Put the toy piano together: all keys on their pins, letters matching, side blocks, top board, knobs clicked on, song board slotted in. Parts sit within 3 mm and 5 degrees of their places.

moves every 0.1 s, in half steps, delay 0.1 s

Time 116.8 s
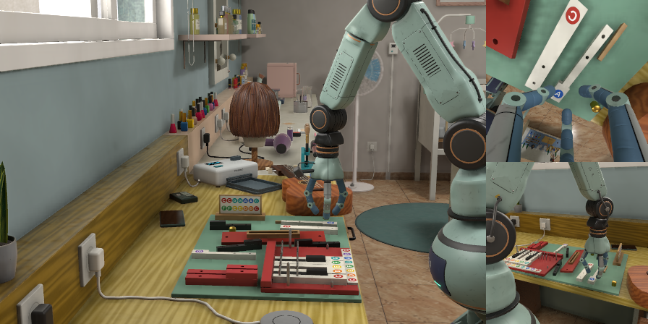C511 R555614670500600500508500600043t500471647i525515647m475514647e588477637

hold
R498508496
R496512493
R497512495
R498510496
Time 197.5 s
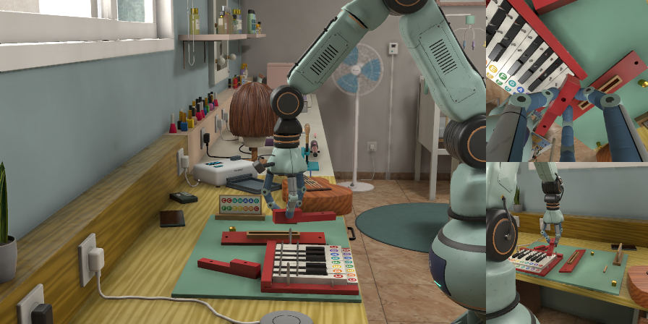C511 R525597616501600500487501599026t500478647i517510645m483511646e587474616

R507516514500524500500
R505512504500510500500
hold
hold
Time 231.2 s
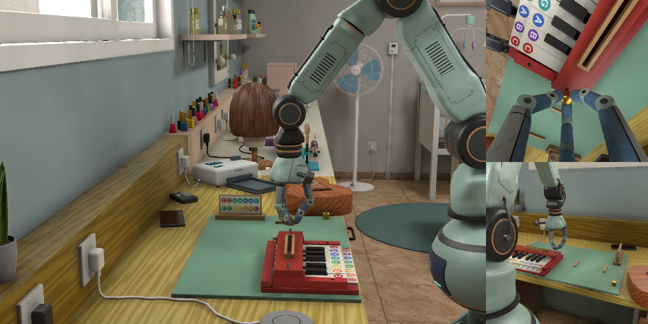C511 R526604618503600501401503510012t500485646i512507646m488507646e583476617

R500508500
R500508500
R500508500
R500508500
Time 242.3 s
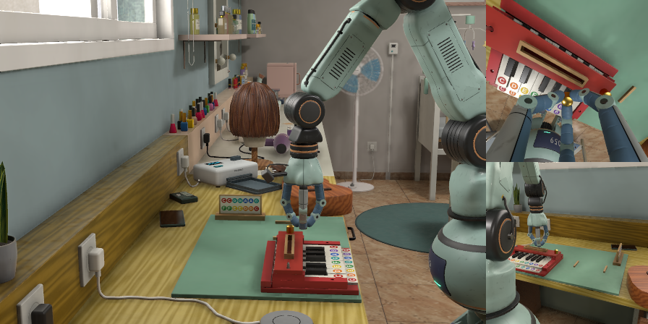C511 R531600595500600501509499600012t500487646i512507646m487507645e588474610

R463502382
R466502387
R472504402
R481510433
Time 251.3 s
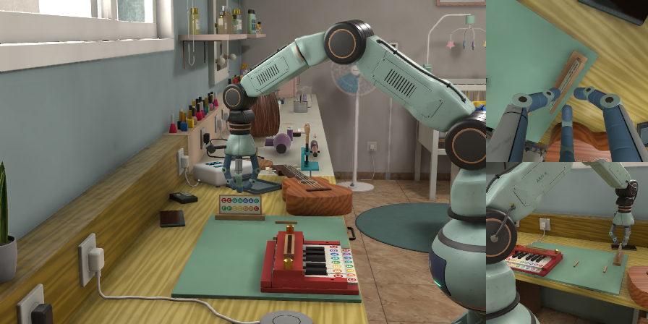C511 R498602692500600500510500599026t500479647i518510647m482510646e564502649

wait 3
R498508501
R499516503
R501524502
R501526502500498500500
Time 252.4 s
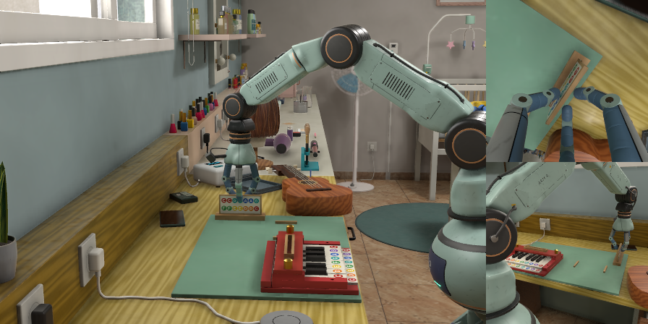C511 R498609692500600500509500600026t500479647i518510647m482510646e562505650

R500502500
hold
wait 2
Rt500507500i494496500m506496500
hold
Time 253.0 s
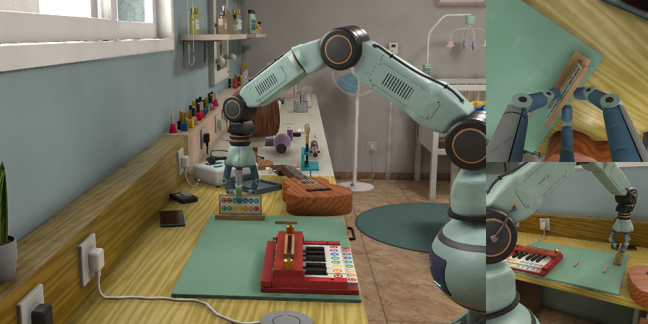C511 R498610692500600500509500600025t500479647i518510647m482510646e562505651

Rm505497500
hold
Rt500502500i498499500
Rt500503499i497499500
Rt500504498
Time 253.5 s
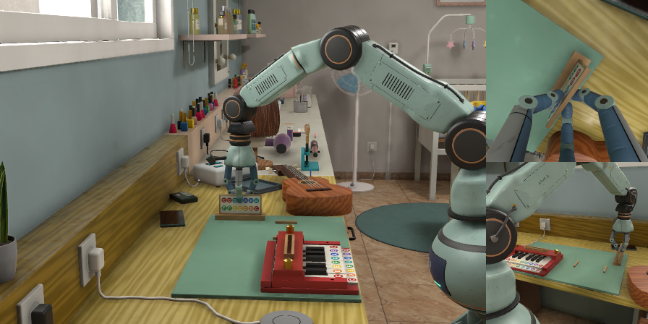C511 R498610692500600500509500600013t500485647i512507647m488507647e562505651

Rt500505498i497498499m501499500
Ri498497498m502498500
Rm502497500
Ri500496497m502496499
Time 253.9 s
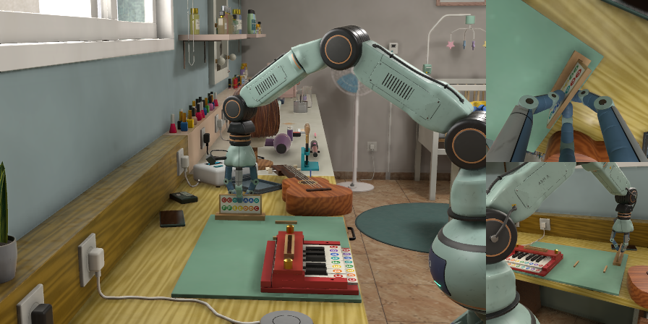C511 R498610692500600500509500600011t500487647i511507647m488508647e562505651

Rt500503498i501496497
R500496500
R500482496
R502462487500496500500
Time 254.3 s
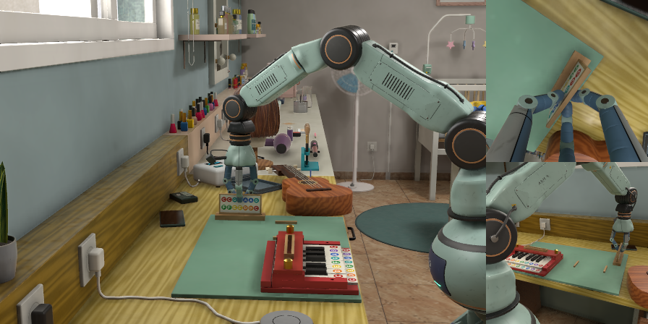C511 R498609692500600500509500600011t500486647i512506645m489506647e562505651

R510434459500482500500
R515410429500468500500
R524414402500458500500
R526434385499450498500
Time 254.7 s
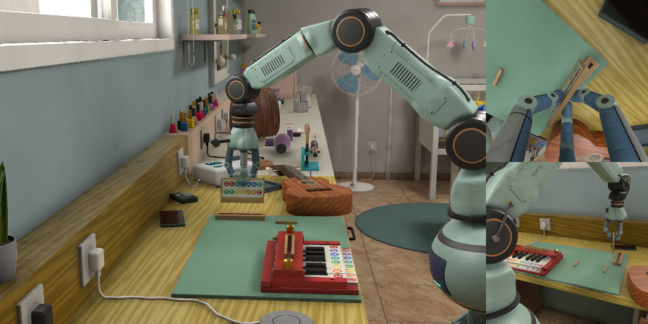C511 R500593681499600501492499600011t500486647i512506644m489506647e568495644

R526466381499448498500
R527488378499446498500
R529498379499446498500
R529500379499448498500
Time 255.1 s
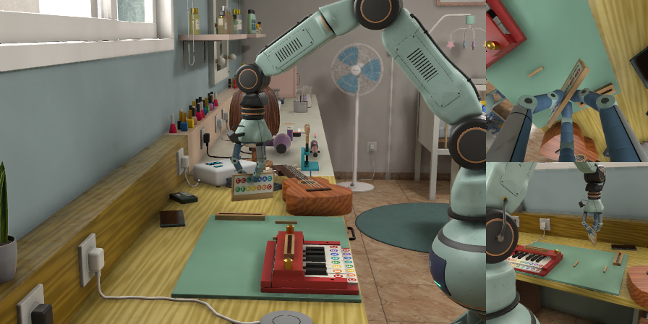C511 R506587655500600501454499589011t500486647i512506644m489506647e577482630

R528500380499448498500
R528500380499446498500
R526500381498448501500
R527500378497448499500
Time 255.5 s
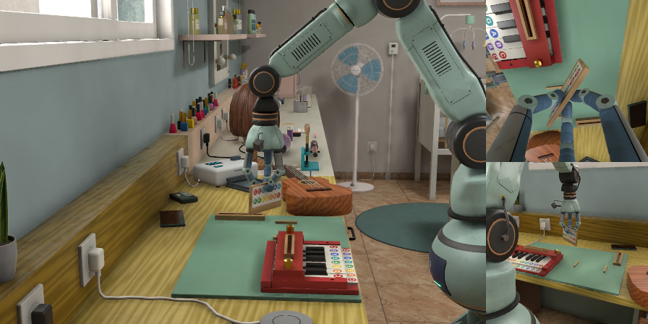C511 R513587628500600501423499564011t500486647i512506644m489506647e584476620

R528500380499448498500
R526500381499448498500
R525502388497450499500
R523504398497456499500
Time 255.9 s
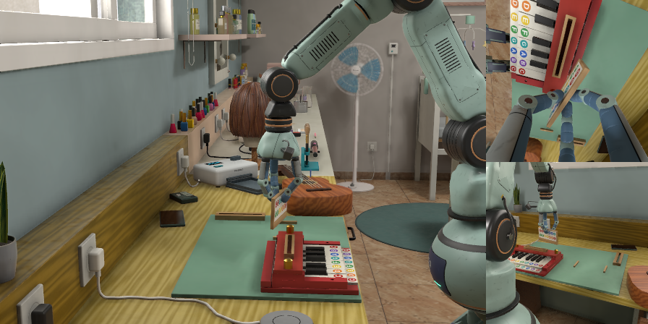C511 R519587602500600501404500529011t500486647i512506644m489506647e589473613

R514512432498470501500
R507520465500484500500
R502514487499494498500
hold
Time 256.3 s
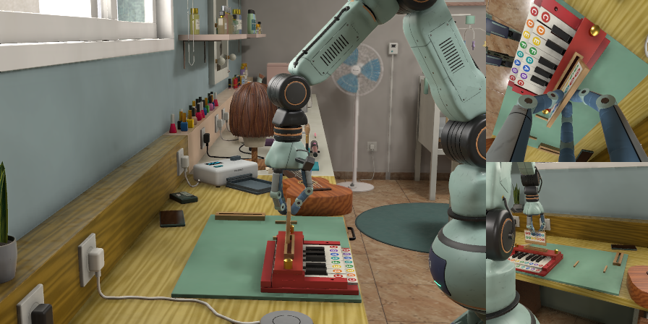C511 R522590589500600501400500509011t500486647i512506644m489506647e589474609

R500500500
hold
hold
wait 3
R500510500503502496500
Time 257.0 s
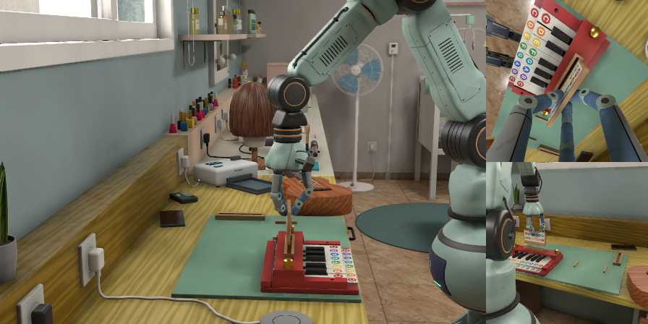C511 R522590589500600501400500510011t500486647i512506644m489506647e588474609

R500520500506506495500
R500520500504504495500
R500512500503502496500
R500508500
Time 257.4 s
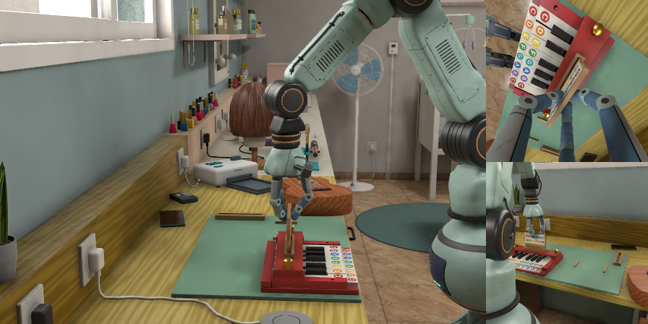C511 R522593589503600503401503512011t500486647i512506644m489506647e585476607

R500506500
R500508500
R500510500
R500512500
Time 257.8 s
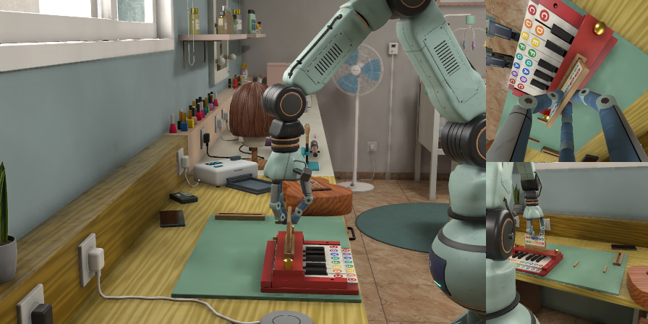C511 R522595589504600504401504513011t500486647i512506644m489506647e584476607

R500512500
hold
R500502500
hold
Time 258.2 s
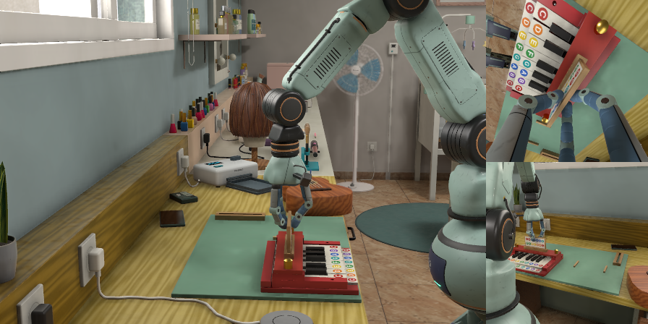C511 R522597589504600504401504513011t500486647i512506644m489506647e582477607

hold
Rt500501500i500501501m499500500
Rt500499500i500500501m500500501
Rt500498500i502501500m498501500
Rt500496500i504501500m496502500
hold
Ri502501500m495502500
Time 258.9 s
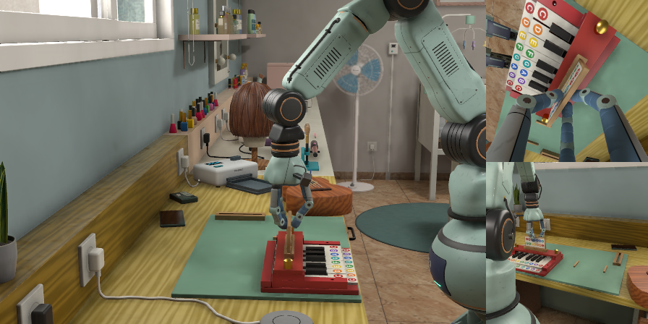C511 R522597589504600504401504513015t500483647i513507645m487508647e582477607

Rt500499500i501501501
Ri501501501
Ri501502502m500501500
Ri501501501
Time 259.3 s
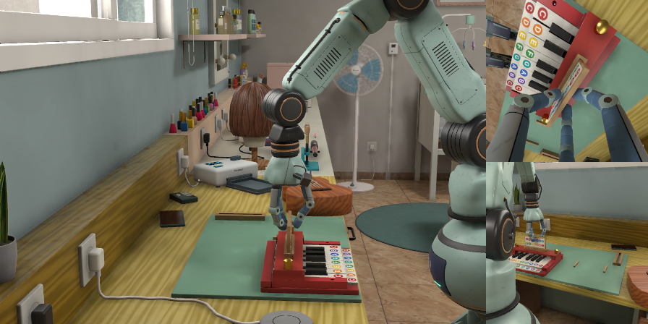C511 R522597589504600504401504513022t500481647i516509646m483510647e582477607

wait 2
R500492500t500489500i510506500m491505500
R500482500t500483500i514509500m486508500
R500464500
R502446499i507504500
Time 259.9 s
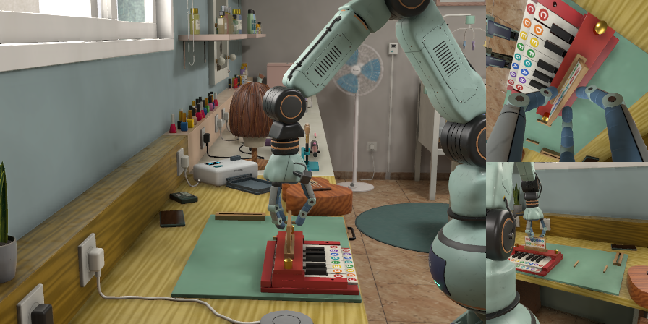C511 R522595589504600504401503513040t500471647i524514647m477514647e583476607

R500434500
R500430500
R500440500
R500454500
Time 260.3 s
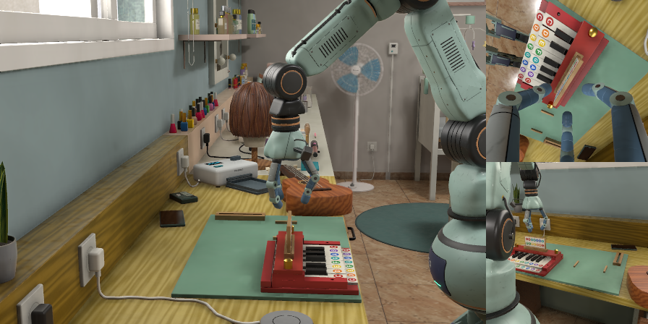C511 R522582589504600504401503513055t500464647i530518647m469518647e590473609

R500472500
R500486500
hold
hold
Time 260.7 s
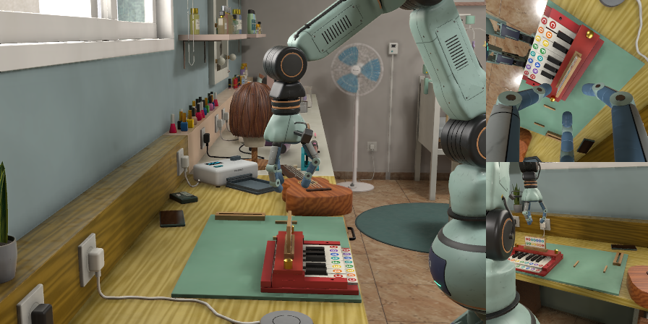C511 R522575589504600504401503513055t500464647i531518647m469518647e593471610

hold
hold
hold
hold
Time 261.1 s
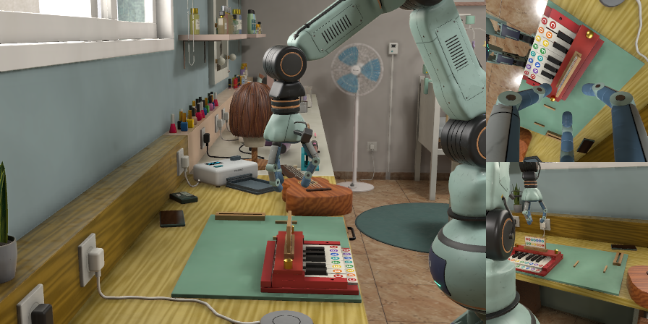C511 R522575589504600504401504513055t500464647i531518647m469518647e593471609

hold
hold
hold
hold
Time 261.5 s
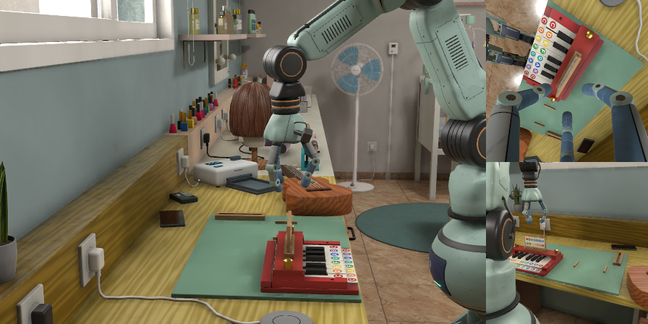C511 R522575589504600504401504513055t500464647i531518647m469518647e593471609

done
